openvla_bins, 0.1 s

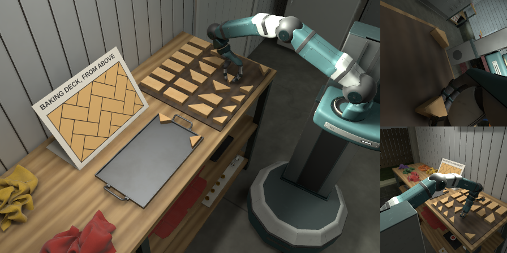R 196 -233 1638, -14 85 51, 98 21 -7, 25, tips 15 25 124, 21 68 125, 4 61 125. Base. Camera 1114, 3 -65 -76

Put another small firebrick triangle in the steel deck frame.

128 126 126 128 128 128 25 129 130 127 128 127 128 128 127 128 128 128 128
